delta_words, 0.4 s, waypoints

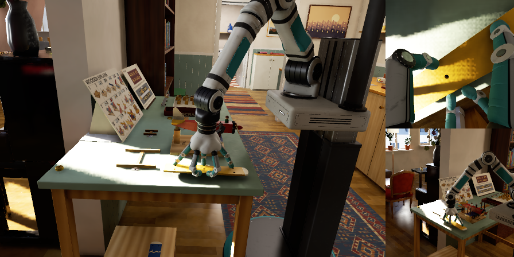R 54 430 789, 0 99 11, -1 11 -99, 51, tips 0 -41 141, 96 -32 142, 15 26 134, -15 26 133, -100 -33 140. Base. Camera 455, 1 34 94, 100 -4 0

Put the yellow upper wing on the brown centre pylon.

R left 11 up 8 away 5 cw 4 close 14t500531480i495503503m506482494r495483495l501501500 B500500500
